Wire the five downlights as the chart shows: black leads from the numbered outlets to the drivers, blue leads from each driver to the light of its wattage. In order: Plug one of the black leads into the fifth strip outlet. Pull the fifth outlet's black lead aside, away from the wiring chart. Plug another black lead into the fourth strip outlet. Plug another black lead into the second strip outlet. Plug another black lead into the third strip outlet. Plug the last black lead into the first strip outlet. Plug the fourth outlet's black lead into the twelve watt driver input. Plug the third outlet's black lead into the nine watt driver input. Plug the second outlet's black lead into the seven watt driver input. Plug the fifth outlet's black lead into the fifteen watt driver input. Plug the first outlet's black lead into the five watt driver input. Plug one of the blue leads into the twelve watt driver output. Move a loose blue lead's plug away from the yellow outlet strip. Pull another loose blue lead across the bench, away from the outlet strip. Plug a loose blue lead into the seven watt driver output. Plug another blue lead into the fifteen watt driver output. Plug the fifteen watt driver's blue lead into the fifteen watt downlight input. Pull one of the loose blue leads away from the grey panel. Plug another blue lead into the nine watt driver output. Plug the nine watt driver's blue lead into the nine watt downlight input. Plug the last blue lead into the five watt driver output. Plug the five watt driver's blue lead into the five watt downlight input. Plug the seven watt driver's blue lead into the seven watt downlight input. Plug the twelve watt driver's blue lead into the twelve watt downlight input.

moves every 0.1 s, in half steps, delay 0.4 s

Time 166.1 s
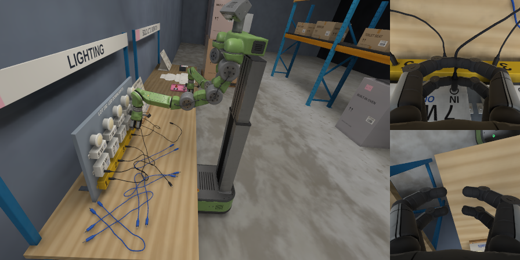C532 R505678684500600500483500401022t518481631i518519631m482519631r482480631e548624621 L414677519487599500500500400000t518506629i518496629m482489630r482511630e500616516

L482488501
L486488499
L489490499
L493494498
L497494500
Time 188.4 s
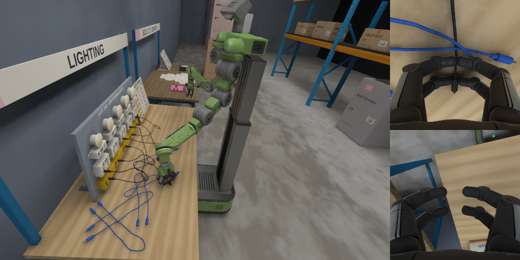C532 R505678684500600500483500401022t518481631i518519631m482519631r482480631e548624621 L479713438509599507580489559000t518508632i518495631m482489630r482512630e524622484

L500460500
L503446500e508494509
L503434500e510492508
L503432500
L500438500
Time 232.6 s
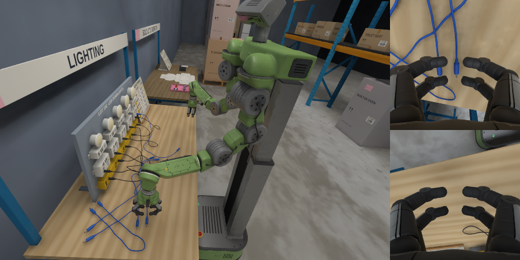C532 R511678584500600500482500402022t518481631i518519631m482519631r482480631e553624521 L462701379490599499598510514022t518519631i518481631m482481631r482519630e539626406

L500510500499498501500
L501520501499496501500
L500526503500496500500
L498528504
L500526503500498503500
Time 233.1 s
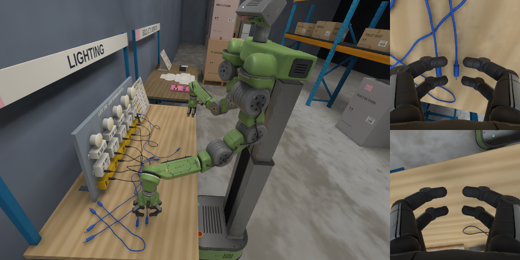C532 R511678584500600500482500402022t518481631i518519631m482519631r482480631e553624521 L461703379489599498598511514022t518519631i518481631m482481631r482519630e539626407

L501522501
L501516499
L501512499500500500500
L500506500
hold
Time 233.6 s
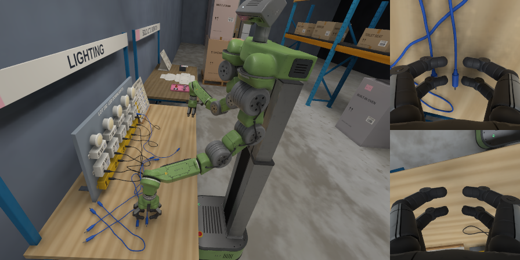C532 R511678584500600500482500402022t518481631i518519631m482519631r482480631e553624521 L461711380488599498598512517022t518519631i518481631m482481631r482519630e539628406

L503502500
hold
hold
Lr500501501
Lt500497501i500503500m500503500r500498501
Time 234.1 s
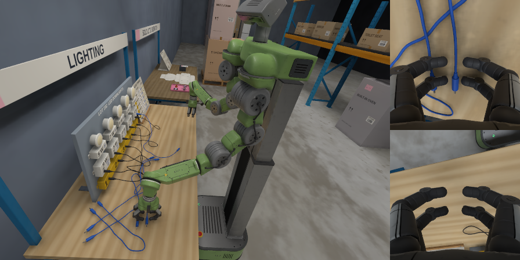C532 R511678584500600500482500402022t518481631i518519631m482519631r482480631e553624521 L461712380488599498598512517022t518519630i518481631m482481631r482519630e538629406

L503504500t500495500i500505500m500505500r500496500
Lr500495500
Lt500497500i500505500m500505500r500495500
Lt500497500i500505500m500505500r500495500
Li500505500r500495500
Lt500497500i500505500m500501501r500500501
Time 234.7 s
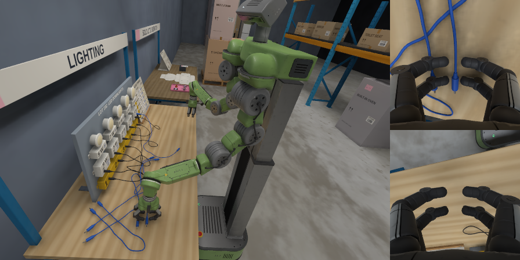C532 R511678584500600500482500402022t518481631i518519631m482519631r482480631e553624521 L461712380488599498598512517016t518515630i518484631m482484630r482516630e538629406

Lt500497500i500505500m500499500r500501500
Lt500496500i500505500m500499500
Lt500496500i500505500
Lt500496500i500505500
Lt500496500i500506500
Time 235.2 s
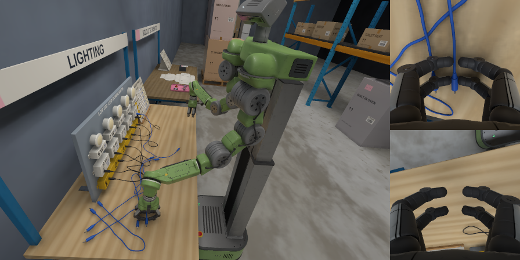C532 R511678584500600500482500402022t518481631i518519631m482519631r482480631e553624521 L461712380487599497598513517005t518511631i518490631m482487631r482513631e538629406

Lt500495499i500506499
Lt500497497i500507495m500505498r500494497
Lt500491493i500515489m500514493r500485492
Lt500485488i500523481m500521486r500478486
L503502500t500484488i500524481m500521486r500479485
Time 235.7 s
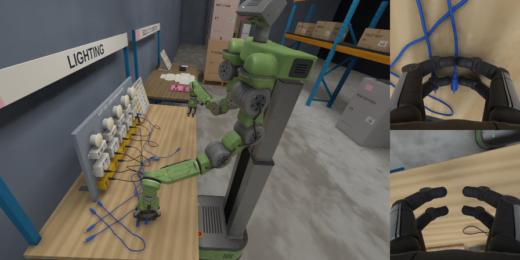C532 R511678584500600500482500402022t518481631i518519631m482519631r482480631e553624521 L461712380488599498598513517000t518508632i518494632m482486630r482513631e538629406

L503496500r500479486
L501486499500500500500
L500476497
L501472499
L503472500
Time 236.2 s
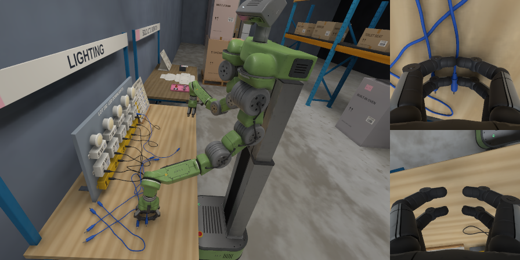C532 R511678584500600500482500402022t518481631i518519631m482519631r482480631e553624521 L461712380488599498598512517000t518508631i518495631m482488629r482511629e538629406

L503474500
L501484499
hold
hold
hold
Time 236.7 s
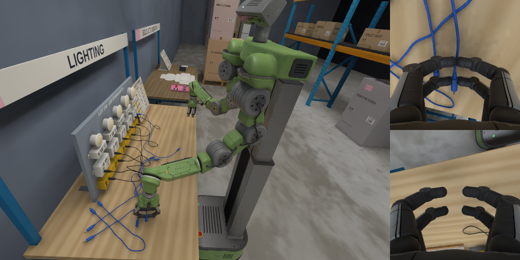C532 R511678584500600500482500402022t518481631i518519631m482519631r482480631e553624521 L461705380487599497598513517000t518508631i518495631m482488629r482511629e540627407

L503496486501500499500
L507492469500500497500
L512488448500500494500
L515486430502500493500
L515484419502500493500
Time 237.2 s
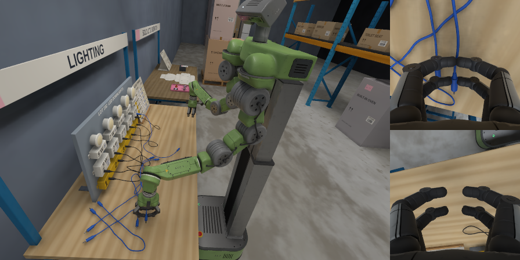C532 R511678584500600500482500402022t518481631i518519631m482519631r482480631e553624521 L461705379488599498598512517000t518508631i518495631m482488629r482511629e540627407

L516482417500500492500
L519476417500500492500
L518470419500498492500
L516466420500498494500
L516462423499500496500
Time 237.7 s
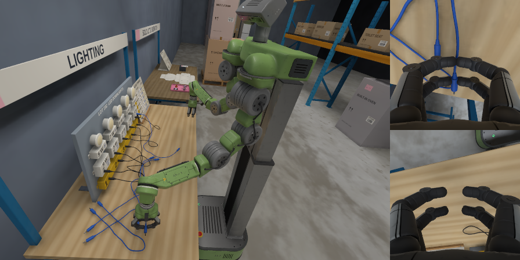C532 R511678584500600500482500402022t518481631i518519631m482519631r482480631e553624521 L464702362493600499598507517000t518508631i518495631m482488629r482511629e535625401

L516454426499498496500
L515450430500498497500
L516446434
L516442437499498499500
L514440436
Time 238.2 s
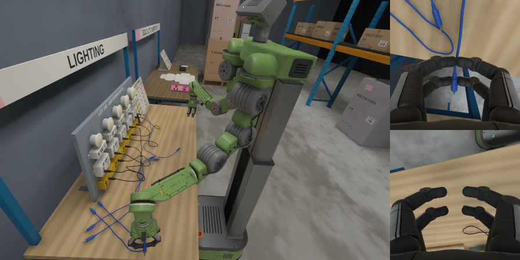C532 R511678584500600500482500402022t518481631i518519631m482519631r482480631e553624521 L469693340499600500598501518000t518508631i518495631m482488629r482511629e529620390

L514440438500498500500
L514446444500498500500
L512454454
L510466466
L505478479
